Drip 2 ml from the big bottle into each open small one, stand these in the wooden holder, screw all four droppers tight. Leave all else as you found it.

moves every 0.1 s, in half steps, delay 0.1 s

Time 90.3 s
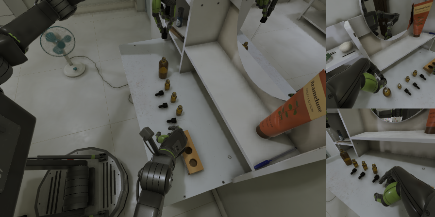C559 R507635308470574559589500545017t515524624i515569625m506543574r490540566l478539560e478599195 L504585387507593465401503488000t516462624i516445625m506456565r490458558l479459552e409577404

hold
hold
hold
L502502499501500502500
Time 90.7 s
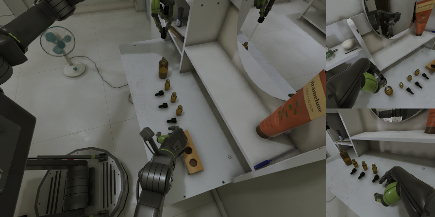C559 R507635307470574560589501545017t515524624i515569625m506543574r490540566l478539560e478599194 L504586388507593465401503487000t516462624i516445625m506456565r490458558l479459552e409577404

L506506500
L507510502501500502500
L504514501501500504500
L502518499
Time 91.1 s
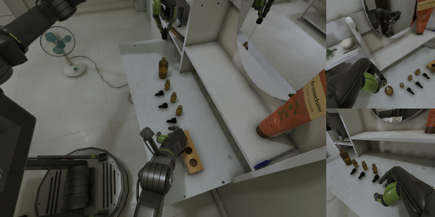C559 R507635307470574559589501545017t515524624i515569625m506543574r490540566l478539560e478599195 L505588389506593465401501487000t516462624i516445625m506456565r490458558l479459552e411578404

L499518498
L499512496
L499508496
hold
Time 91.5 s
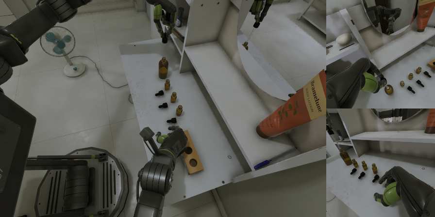C559 R507635308470574559589501545017t515524624i515569625m506543574r490540566l478539560e478599195 L505592389505594465401500487000t516462624i516445625m506456565r490458558l479459552e410579404

hold
hold
L497514499
L497534499
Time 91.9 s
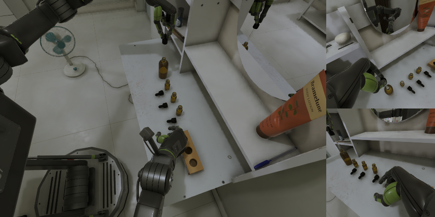C559 R507635307470574560589501545017t515524624i515569625m506543574r490540566l478539560e478599195 L506593389505594465401500487000t516462624i516445625m506456565r490458558l479459552e410579404

L499556496e480514505
L499568496e480514505
L497562497
L497542499t501495498i500503499m500500501l500500501
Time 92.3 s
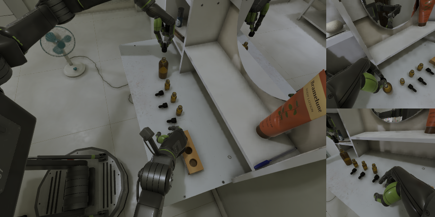C559 R507635308470574559589501545017t515524624i515569625m506543574r490540566l478539560e478599195 L506606389505594465401500487000t516462624i516445625m506456565r490458558l479459552e406583405

L499520498
hold
hold
hold
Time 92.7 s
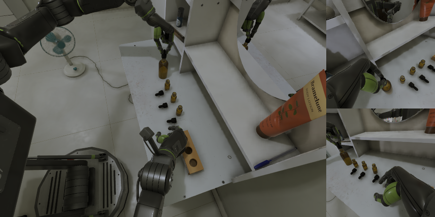C559 R507635308470574559589501545017t515524624i515569625m506543574r490540566l478539560e478599195 L506610389505594465401500487000t516461623i516444625m506456565r490458558l478459553e406583405

Lt500498500i500502500
Lt500500501i500501500
Lt499501501i500499500m500501508r500502508l501502506
Lr500502507
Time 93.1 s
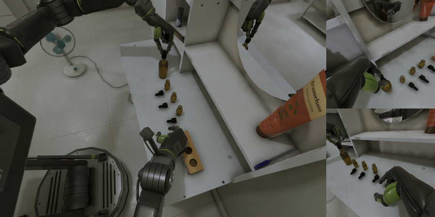C559 R507635307470574559589501545017t515524624i515569625m506543574r490540566l478539560e478599195 L506610389505594465401500487000t515463625i516443625m506456566r490458558l478459553e406583405

Lt500499499m500500505
hold
L497492499
L497480499499500498500i500502500l500500499
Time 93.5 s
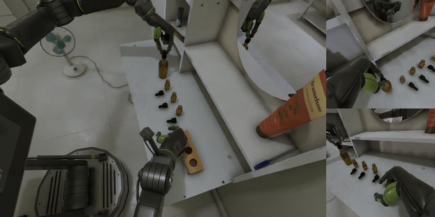C559 R507635307470574560589501545017t515524624i515569625m506543574r490540566l478539560e478599195 L506610389505594465401500487000t515464624i516441625m506457573r490460565l479461559e406583405

L499456498r500500499
L499426498499500498500
L499406496501500497500
L499400496501500497500
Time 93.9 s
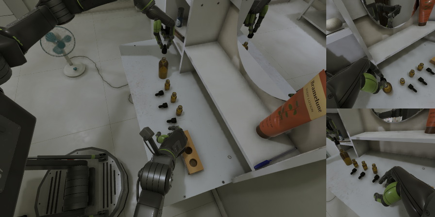C559 R507635308470574559589501545017t515524624i515569625m506543574r490540566l478539560e478599195 L506601389506593465401501487000t515464624i516442626m506457573r490460564l479461558e407581405

L502416480499500498500t501499500
L512446454499502498500
L520480430499508498500e530492490
L524510416500514500500e532500489
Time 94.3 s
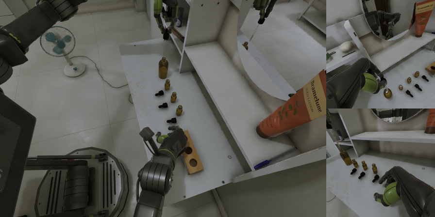C559 R507635307470574559589501545017t515524624i515569625m506543574r490540566l478539560e478599195 L508584382507593464401503489000t516465624i516442626m506457573r490460564l479461558e415577402

L524528408500520500500e533508487
L524536408500526500500
L520538411500528500500
L519540420499524498500
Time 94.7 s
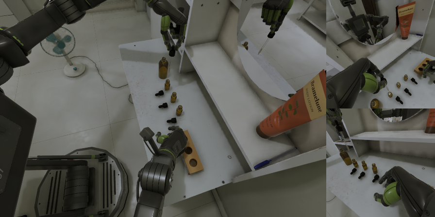C559 R507635307470574560589501545017t515524624i515569625m506543574r490540566l478539560e478599195 L513591363501593464400503506000t516465624i516442626m506457573r490460564l479461558e423579399

L515538438499518498500
L509532463
L501522485500502500500
L498508494
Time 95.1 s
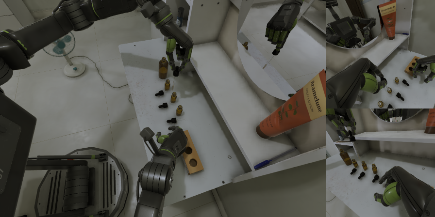C559 R507635307470574560589501545017t515524624i515569625m506543574r490540566l478539560e478599195 L516598352498593464401504516000t516464624i516442626m506457573r490460564l479461558e426582396

hold
hold
L501500497499500498500
L504502499499500496500
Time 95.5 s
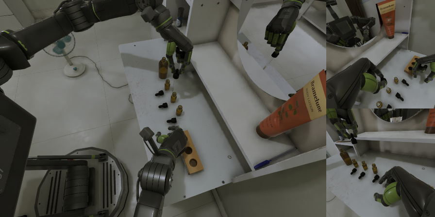C559 R507635307470574560589500545017t515524624i515569625m506543574r490540566l478539560e478599195 L516600352497593464401503516000t516464624i516442626m506457573r490460564l479461558e426583396

L504508499501500496500
L502514499
L499514498
L499510498
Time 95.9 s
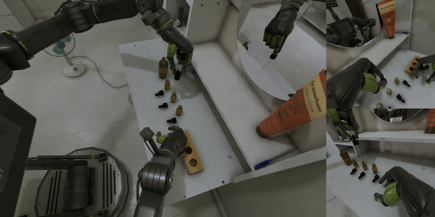C559 R507635307470574560589501545017t515524624i515569625m506543574r490540566l478539560e478599195 L517602352499593464402506516000t516464624i516442626m506457573r490460564l479461558e426585397

hold
hold
hold
Lt500494498i501505498m500500499
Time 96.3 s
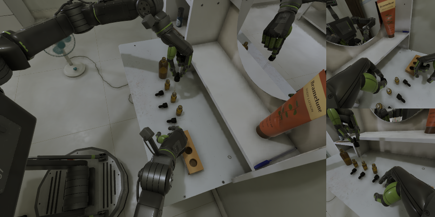C559 R507635307470574560589501545017t515524624i515569625m506543574r490540566l478539560e478599195 L517603352499593464402506516000t516464624i516442626m506457573r490460564l479461558e426585397

L497498499t501490497i502510497m500500497r500499498l500499498
L497498499501500504500t501486495i502513495m500500497r500500497
L497498499502500506500m500500497r500500497l501499498
L499498496t501488496m500500497r500500497l501499498
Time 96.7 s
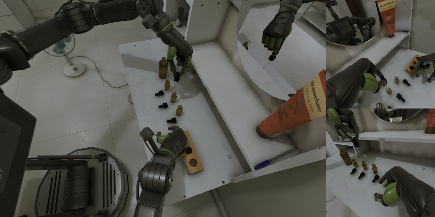C559 R507635307470574559589501545017t515524624i515569625m506543574r490540566l478539560e478599195 L517604352498593464401504516000t516461623i516445625m506457570r490460562l478460556e427585396

L499496496503500503500t501491497i502509497m500500497l500499498
L497484499m500500497r500499497l500500498
L497468503m500500497l500500498
L492446520t501493498i501507498m500500497r500499498l500499498
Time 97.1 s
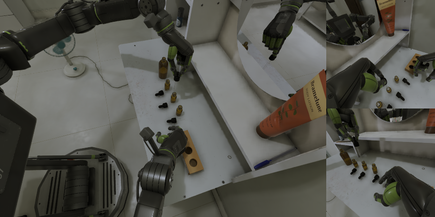C559 R507635307470574560589501545017t515524624i515569625m506543574r490540566l478539560e478599195 L517602352496594465401502516000t516461623i517445625m507456566r490459559l479459554e427584396

L486426539500498500500t501496499i500503499m500499498
L479424556500496500500r499499499l500500499
L474434568500492500500m500499501r499499500l500501500e477470514
L468458579500480500500m500500501e461480522
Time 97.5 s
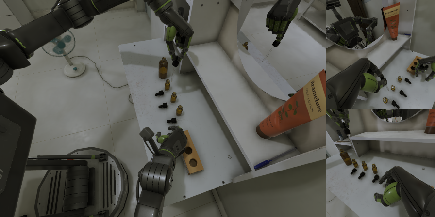C559 R507635307470574560589501545017t515524624i515569625m506543574r490540566l478539560e478599195 L514589360497594465401502515000t516462624i517444625m507455564r490458557l478458552e426579397

L464480586500470500500e446492527
L463496589500468500500e439498525
L464500582500472500500
L474506560500482500500
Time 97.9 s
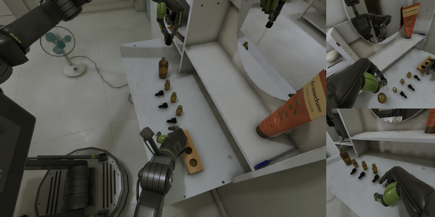C559 R507636308470574559589501545017t515524624i515569625m506543574r490540566l478539560e478599195 L506584381505594465400502493000t516462624i517444625m507455565r490458557l478459552e412576403

L486508532
L494506513
L499502503
hold
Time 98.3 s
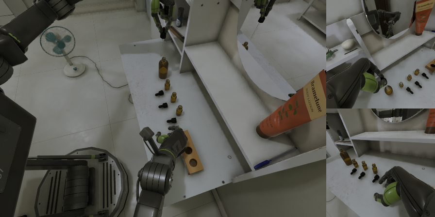C559 R507635307470574560589501545017t515524624i515569625m506543574r490540566l478539560e478599194 L504586388507594465401502488000t516462624i517444625m507455565r490458557l478459552e409576404

hold
L502500499501500497500
L504504501500500494500
L505510503500500494500
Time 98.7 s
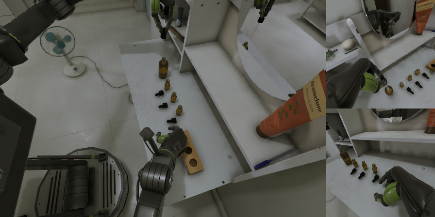C559 R507635307470574560589501545017t515524624i515569625m506543574r490540566l478539560e478599194 L504586388508594465401504488000t516462624i517444625m507455565r490458557l478459552e409577404

L503514501501500496500
L501518497
L499518498
L499514498
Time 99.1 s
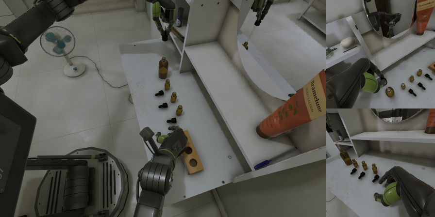C559 R507635307470574559589501545017t515524624i515569625m506543574r490540566l478539560e478599195 L505590389510593465401506488000t516462624i517444625m507455565r490458557l478459552e407579405

L499508496
L499502496
L497498499
hold
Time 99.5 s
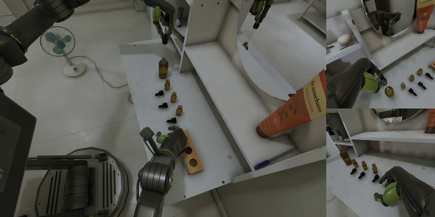C559 R507635307470574560589501545017t515524624i515569625m506543574r490540566l478539560e478599195 L505592389510593465401506488000t516462624i517444625m507455565r490458557l478459552e407579405

hold
L499514498
L499534496
L499556496
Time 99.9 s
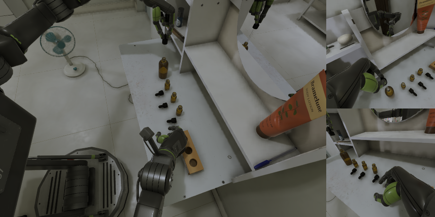C559 R507635307470574560589501545017t515524624i515569625m506543574r490540566l478539560e478599195 L505595389510593466401506487000t516461624i517444625m507455565r490458557l478459552e406580405

L499568496499500498500
L499560498
L497542499
L497522497
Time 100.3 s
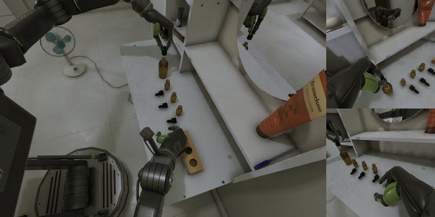C559 R507635308470574559589501545017t515524624i515569625m506543574r490540566l478539560e478599195 L506608389511593465401507487000t516461624i517444625m507455565r490458557l478459552e403584406

hold
hold
L499496498
Lt501497499i500504499r500500501l501500501
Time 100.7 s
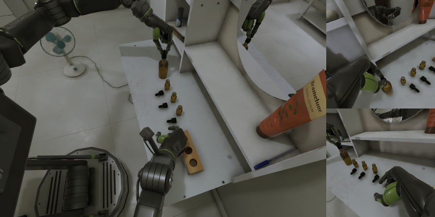C559 R507635307470574560589501545017t515524624i515569625m506543574r490540566l478539560e478599194 L505610389511593465401507487000t516461624i517444625m507455565r490458557l478459552e402584406

Lt500499500i500501500r500500501l500500501
Lt499501501m500501510r500502508l501502507
Lt499500500m500501509
Lm500500506r500501505l501501504
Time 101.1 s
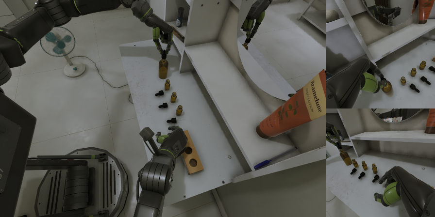C559 R507635307470574560589501545017t515524624i515569625m506543574r490540566l478539560e478599195 L505610389511593465401507487000t515464625i516443626m507457570r490459562l479461557e402584406

hold
L499494498
L499484498
L499470498
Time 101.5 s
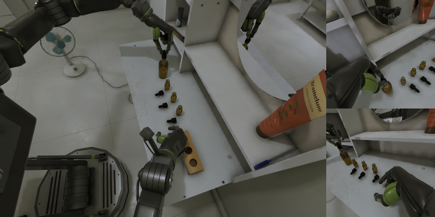C559 R507635307470574559589501545017t515524624i515569625m506543574r490540566l478539560e478599195 L506610389511593465401507487000t515464624i516443626m507456573r490460565l479461559e402584406

L497442497
L497414497e518472498
L499402496
L501404491
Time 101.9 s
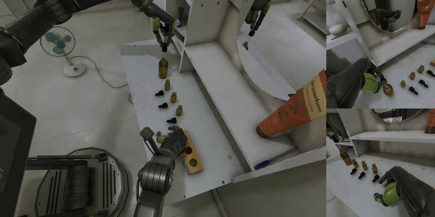C559 R507635308470574559589501545017t515524624i515569625m506543574r490540566l478539560e478599195 L505598389511593465401507487000t515464624i516443626m507456573r490460565l479461559e405581405

L508430468
L516462442500502500500
L522496421500510500500
L523520412500518500500
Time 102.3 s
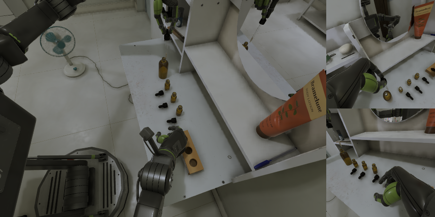C559 R507635307470574559589501545017t515524624i515569625m506543574r490540566l478539560e478599195 L507584382511593465401507488000t515464624i516443626m507456573r490460565l479461559e412577403

L524534408500524500500
L524538408500528500500
L522540414500526500500e540516480
L519540426500522500500e530512483
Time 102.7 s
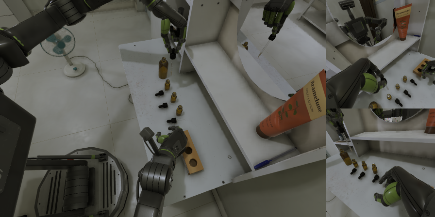C559 R507635307470574559589501545017t515524624i515569625m506543574r490540566l478539560e478599195 L513590363504593464400506505000t515464624i516443626m507456573r490460565l479461559e421580400

L510534450499514498500e520512489
L504528475
L499514492
hold
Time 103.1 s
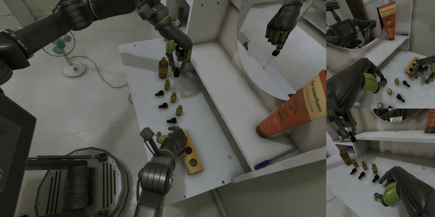C559 R507635307470574560589501545017t515524624i515569625m506543574r490540566l478539560e478599195 L516599352500593464401507516000t515464624i516443626m507456573r490460565l479461559e425583397

hold
hold
L503500497499500504500
L506504498500500506500
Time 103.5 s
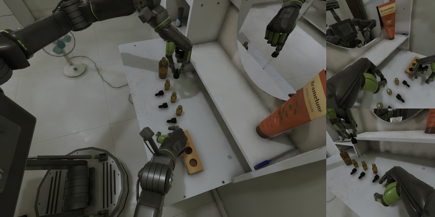C559 R507635307470574560589501545017t515524624i515569625m506543574r490540566l478539560e478599195 L516599352500593463401507516000t515464624i516443626m507456573r490460565l479461559e425583397

L506510498
L503514497501500502500
L499514498
L497510499
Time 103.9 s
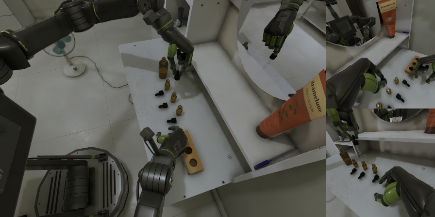C559 R507635307470574560589501545017t515524624i515569625m506543574r490540566l478539560e478599195 L517602352497593463401503516000t515464624i516443626m507456573r490460565l479461559e427584396

hold
hold
hold
L499498498t502494498i501505498m500500499r500500499l500500499
